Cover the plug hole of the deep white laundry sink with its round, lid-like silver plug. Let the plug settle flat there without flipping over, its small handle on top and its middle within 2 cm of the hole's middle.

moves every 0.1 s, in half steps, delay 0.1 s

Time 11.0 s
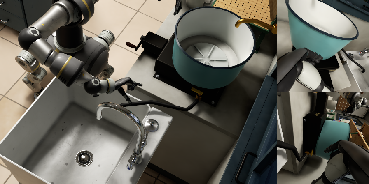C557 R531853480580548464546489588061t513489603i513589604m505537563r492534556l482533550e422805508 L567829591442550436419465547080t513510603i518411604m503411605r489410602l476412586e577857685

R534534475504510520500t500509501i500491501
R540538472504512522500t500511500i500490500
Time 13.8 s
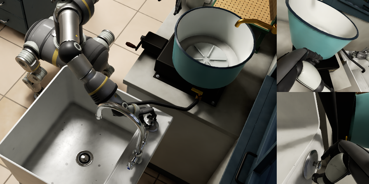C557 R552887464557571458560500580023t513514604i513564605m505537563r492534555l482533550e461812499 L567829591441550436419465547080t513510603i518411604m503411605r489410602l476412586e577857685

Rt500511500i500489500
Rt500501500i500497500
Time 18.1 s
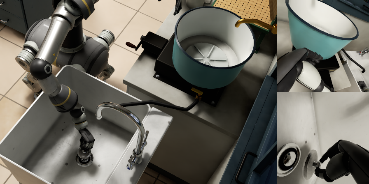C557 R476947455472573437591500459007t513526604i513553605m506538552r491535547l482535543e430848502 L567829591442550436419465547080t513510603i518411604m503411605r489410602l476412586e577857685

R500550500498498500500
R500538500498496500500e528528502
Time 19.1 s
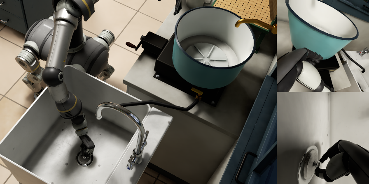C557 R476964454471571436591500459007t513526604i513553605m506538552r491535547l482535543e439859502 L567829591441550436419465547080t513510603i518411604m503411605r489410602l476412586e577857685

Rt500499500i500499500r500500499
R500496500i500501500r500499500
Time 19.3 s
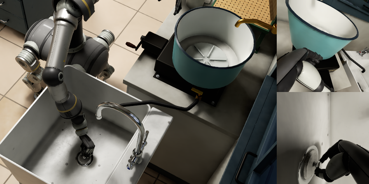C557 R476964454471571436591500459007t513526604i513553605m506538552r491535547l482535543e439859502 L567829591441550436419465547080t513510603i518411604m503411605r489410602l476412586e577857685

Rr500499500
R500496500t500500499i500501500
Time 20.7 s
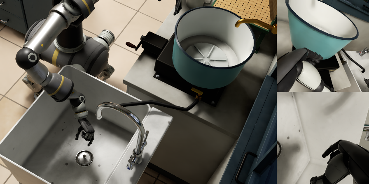C557 R475924455468570437589500455035t513507604i512572605m506537562r492534555l482533549e413834507 L567829591441550436419465547080t513510603i518411604m503411605r489410602l476412586e577857685

R496402504500504500500e453474532
R494400505e459474532
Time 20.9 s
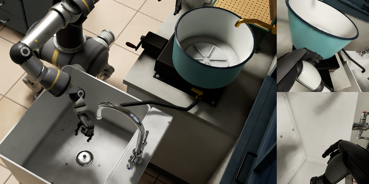C557 R474910456467571437588500453035t513507604i512572605m506537562r492534556l482533550e407831511 L567829591441550436419465547080t513510603i518411604m503411605r489410602l476412586e577858685

R492404505500504502500e464478529
R494420505
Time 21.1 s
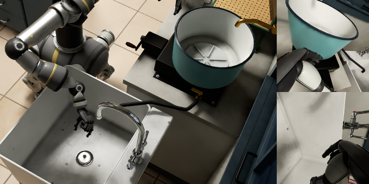C557 R474902456466570438588500452035t513507604i512572605m506537562r492534556l482533550e402828514 L567829591441550436419465547080t513510603i518411604m503411605r489410602l476412586e577857685

R496440502500502500500
R498468500
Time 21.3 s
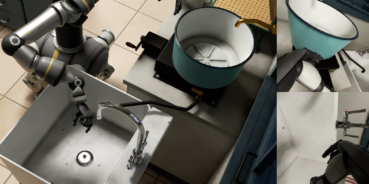C557 R473890457465570438587500451035t513507604i512572605m506537562r492534556l482533550e399826517 L567829591441550436419465547080t513510603i518411604m503411605r489410602l476412586e577857685

hold
hold
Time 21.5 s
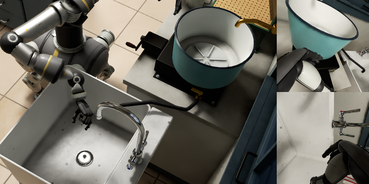C557 R473886457465570438587500451035t513507604i512572605m506537562r492534556l482533550e398825518 L567829591441550436419465547080t513510603i518411604m503411605r489410602l476412586e577857685

R500500500
hold
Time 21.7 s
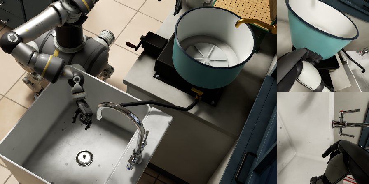C557 R473886457465570438587500451035t513507604i512572605m506537562r492534556l482533550e398825518 L567829591441550436419465547080t513510603i518411604m503411605r489410602l476412586e577857685

hold
hold
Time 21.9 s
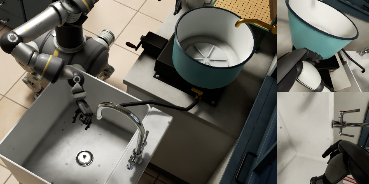C557 R473886457465570438587500451035t513507604i512572605m506537562r492534556l482533550e398825518 L567829591441550436419465547080t513510603i518411604m503411605r489410602l476412586e577857685

hold
hold
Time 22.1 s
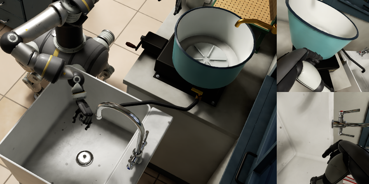C557 R473886457465570438587500451035t513507604i512572605m506537562r492534556l482533550e398825518 L567829591441550436419465547080t513510603i518411604m503411605r489410602l476412586e577857685

hold
hold
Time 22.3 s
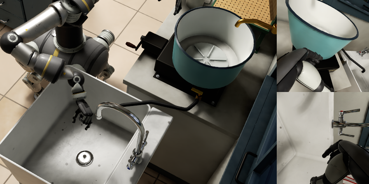C557 R473886457465570438587500451035t513507604i512572605m506537562r492534556l482533550e398825518 L567829591441550436419465547080t513510603i518411604m503411605r489410602l476412586e577857685

done
